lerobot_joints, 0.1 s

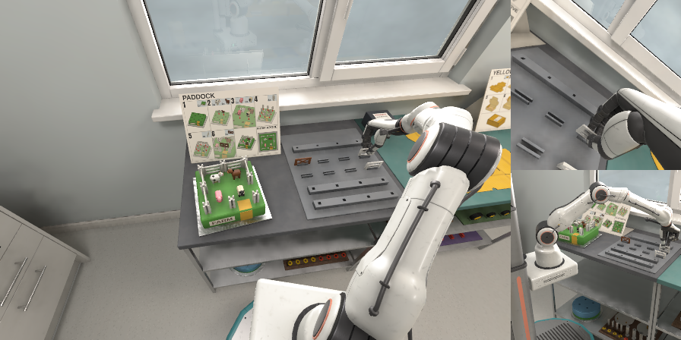R joints 26 48 69 26 47 -80, 791 -233 64, 0 0 -100, 96 30 0, 0, tips 22 53 176, 33 74 178, 9 73 178, -14 58 84, -30 58 76. Torso joints 501. Base. Camera 20 166 744, 64 9 -76, 14 -99 0
{"j1.pos": 25.6, "j2.pos": 48.3, "j3.pos": 68.6, "j4.pos": 26.4, "j5.pos": 47.4, "j6.pos": -80.3, "grip.pos": 0, "thumb_x.pos": 21.7, "thumb_y.pos": 53.2, "thumb_z.pos": 176.1, "index_x.pos": 33.2, "index_y.pos": 74.4, "index_z.pos": 177.6, "middle_x.pos": 9.4, "middle_y.pos": 72.6, "middle_z.pos": 178.0, "ring_x.pos": -14.0, "ring_y.pos": 58.1, "ring_z.pos": 84.3, "little_x.pos": -30.4, "little_y.pos": 58.0, "little_z.pos": 75.9, "t1.pos": 500.8, "forward.pos": 0.0, "left.pos": 0.0, "turn_left.pos": 0.0}

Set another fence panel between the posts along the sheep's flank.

{"j1.pos": 24.5, "j2.pos": 42.8, "j3.pos": 74.0, "j4.pos": 25.9, "j5.pos": 46.1, "j6.pos": -77.4, "grip.pos": 0, "thumb_x.pos": 22.5, "thumb_y.pos": 60.5, "thumb_z.pos": 173.5, "index_x.pos": 32.4, "index_y.pos": 71.7, "index_z.pos": 176.7, "middle_x.pos": 8.6, "middle_y.pos": 68.4, "middle_z.pos": 175.4, "ring_x.pos": -14.0, "ring_y.pos": 59.0, "ring_z.pos": 80.9, "little_x.pos": -30.1, "little_y.pos": 58.5, "little_z.pos": 74.4, "t1.pos": 500.8, "forward.pos": -0.1, "left.pos": -0.1, "turn_left.pos": 0.0}
